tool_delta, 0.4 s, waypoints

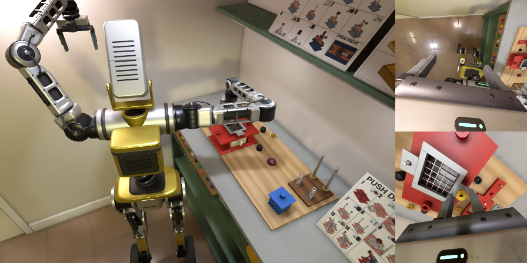R 179 846 1082, 0 100 0, -94 0 35, 36. L -494 420 1015, 0 100 0, 99 0 16, 110. Base. Camera 987, 0 66 75, 100 0 0

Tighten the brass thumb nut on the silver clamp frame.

R500500511500500500500 B500500500
